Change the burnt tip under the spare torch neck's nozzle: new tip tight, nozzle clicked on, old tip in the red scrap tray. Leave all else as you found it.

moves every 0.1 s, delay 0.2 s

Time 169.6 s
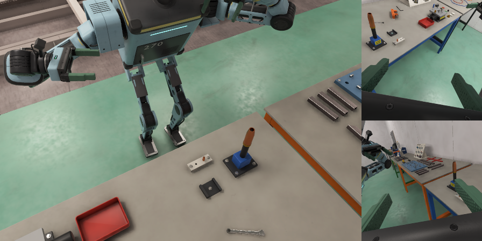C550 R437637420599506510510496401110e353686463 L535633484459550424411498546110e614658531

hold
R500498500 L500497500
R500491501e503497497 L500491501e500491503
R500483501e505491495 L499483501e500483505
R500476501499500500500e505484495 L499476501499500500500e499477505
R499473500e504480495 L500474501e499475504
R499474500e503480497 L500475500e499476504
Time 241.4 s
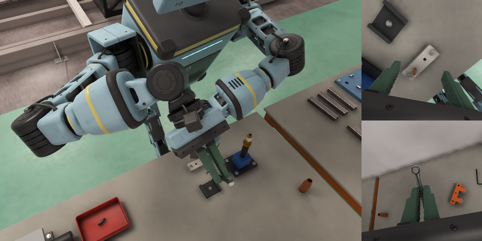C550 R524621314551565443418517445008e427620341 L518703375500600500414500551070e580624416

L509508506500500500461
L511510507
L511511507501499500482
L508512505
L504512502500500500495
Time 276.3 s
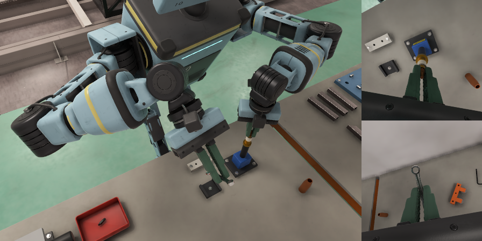C550 R524621314551565443418517445008e427620341 L557673378500600500595500469007e611624433

hold
hold
L501501500500499500515
hold
hold
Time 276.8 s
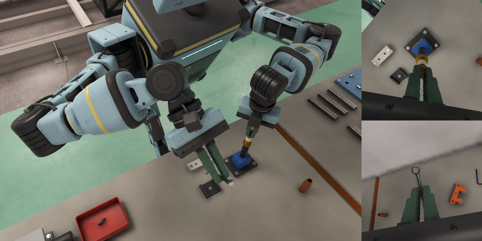C550 R524621314551565443418517445008e427620341 L557673378500600500590501457015e611624433

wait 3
L500499500
L500491500e498490500
L500482500500500500504e498485501
L503477501498497499500e500485503
L509477502497493498500
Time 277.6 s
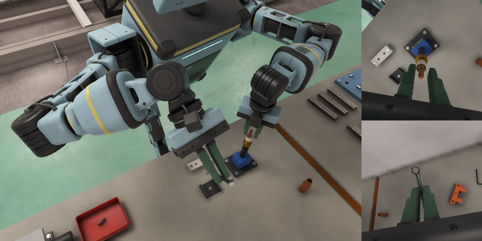C550 R524621314551565443418517445008e427620341 L557670378500600500591500458023e611621434

L515483502495488498500
L519493502493485498500
L521499503492483498500
L521499503492483499505
L520500503491483499500
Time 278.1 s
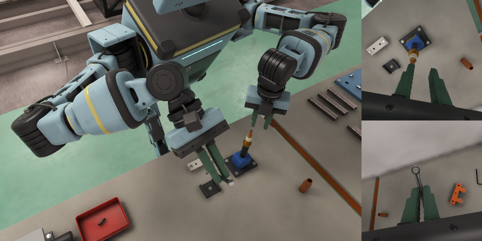C550 R524621314551565443418517445008e427620341 L564663379504600492597494476026e616617440

L521500503491483499500
R503504507502500502500 L521499503491484500500
R508510516504500504500 L521499503491484501500
R514516527506499506500 L521500503491484501500
R518522536508499509500 L521500503491484502505
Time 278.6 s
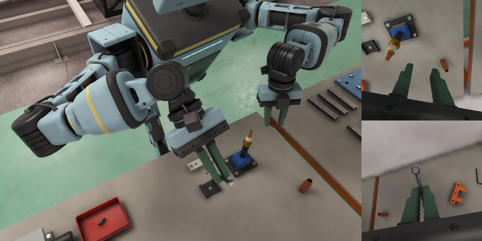C550 R524623316550567445418516446008e429619340 L575662380510597477599492508031e623617450

R520525542510499511500 L520499503491484502500
R521526544511499511500e535490495 L520499503490484502500
R521526544511499510500e537493496 L520499503490485503500
R521525544511498510500e540497497 L520499503490485503500
R521526545511498511500e543498499 L520499503490485503500
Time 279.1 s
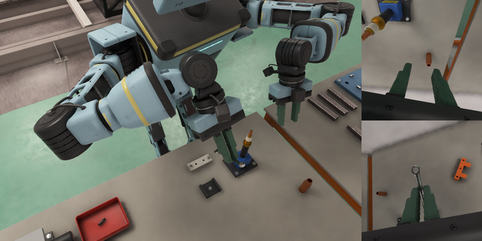C550 R533634334539581456416511446008e442617338 L585662382515593466593498535036e628619458

R521526545511499511500e544499501 L521500503490485504505
R521525545511499510500e544501503 L521499503489485505500
R521525545511498510500 L520498503489486505500
R520525544511498510500 L520499503489486505500
R520526544511498510500 L520499503489486505500
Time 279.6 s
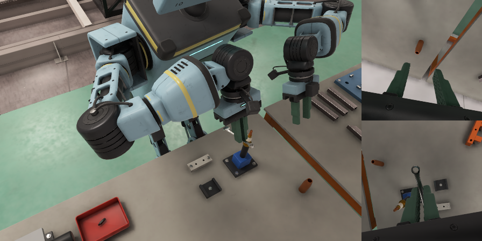C550 R545649361521595476416505446008e470616338 L597661383520585452578516561041e634623471

R520525543511499509500 L521498503488487506500
R519523541510499509500 L521498504488487506500
R515517534508499507500 L520499504488487507505
R510513524506499505500 L520499503488487507504
R505507512504499502500 L520498503488488507500
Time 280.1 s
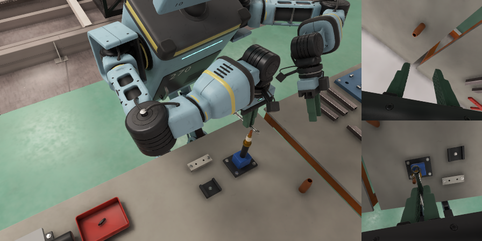C550 R555662384503600495417500444008e491622345 L608660385525576441558537573041e637629483

R502503504 L519498503488488507500e502506521
L517498503489490507500
R500499500 L515499503491492506500
L510500502495495504500
L504500500498498501504
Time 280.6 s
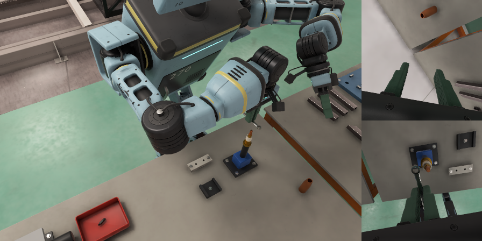C550 R557664388500600500418500443008e494623346 L618660387529566431536559572045e638633493

hold
L499500500500500500497
hold
hold
hold
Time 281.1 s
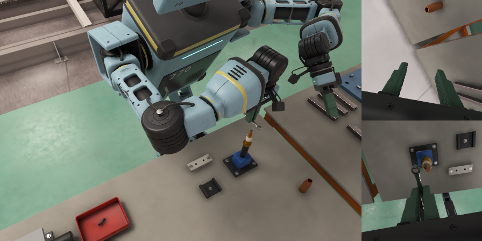C550 R557664388500600500418500443008e494623346 L620660387530565430532562571046e638633494

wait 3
R493502499 L499504497498497505500
R486504498501500500500 L497508494496494509500
R487506499501500499500 L496510492495492512500
R492508499 L496511491494490514500
R496509500 L496512491494489514500
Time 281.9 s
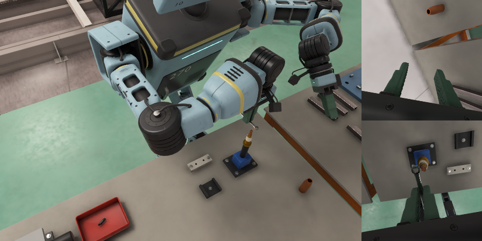C550 R553665388501600501418501443008e490624344 L619662386529565429522567571046e638635493

R499508500 L496512491495490514500
R500506500 L496512491495490515500
R500505500 L496512491494490515500
R500503500 L495512491494490514500
L496512491495490514500
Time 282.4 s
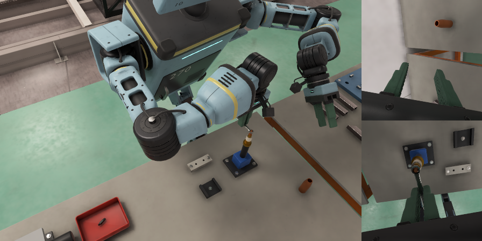C550 R552669388501600501418501443008e489627343 L617668381525565428489576565046e638642489

L496511491495490515500e498509493
L496511491495490515500e499509496
L495512491495490515500
L496512491495490515500
L496512491495490515500
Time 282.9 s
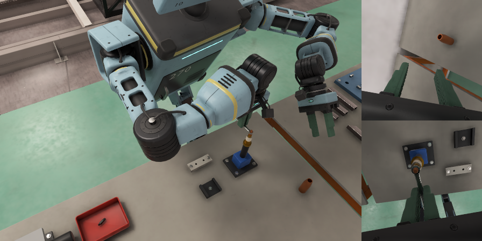C550 R552670388501600501418501443008e489627343 L614675376521564426457574552046e637648485

L496512491495490515500
L496512491496490515500
L495512491496490515500
L496511491496490515500
L496512491496490515500
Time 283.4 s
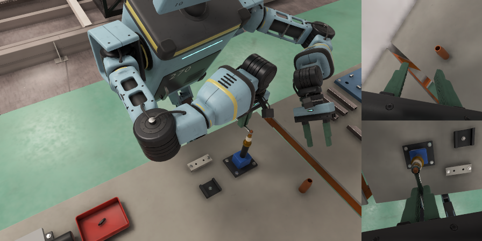C550 R552670388501600501418501443008e489627343 L612681371517563425430561536046e634655482

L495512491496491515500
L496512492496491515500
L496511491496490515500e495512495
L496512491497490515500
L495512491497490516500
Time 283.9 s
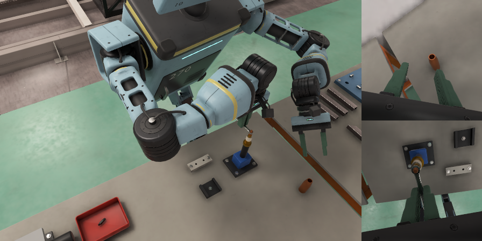C550 R552670388501600501418501443008e489627343 L610687366513562423410540517046e632663479

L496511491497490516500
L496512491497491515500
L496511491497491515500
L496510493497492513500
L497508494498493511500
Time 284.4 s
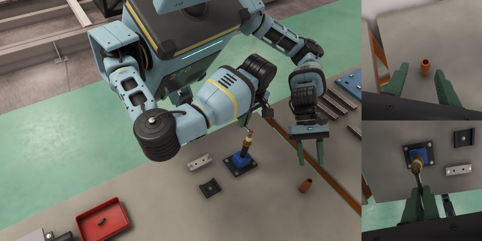C550 R552670388501600501418501443008e489627343 L607694361510562422401513498046e628671476

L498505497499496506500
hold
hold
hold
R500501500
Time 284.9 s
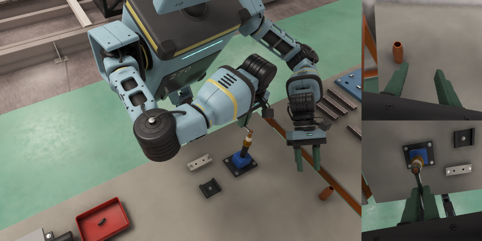C550 R552670388501600501418501443008e489627343 L606696359508561421401500490046e626674476

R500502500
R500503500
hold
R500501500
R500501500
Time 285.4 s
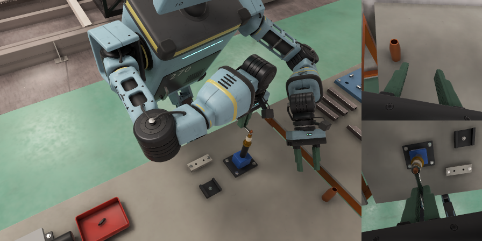C550 R552671388501600501418501443008e489627343 L606697359508561421401500490046e626674476

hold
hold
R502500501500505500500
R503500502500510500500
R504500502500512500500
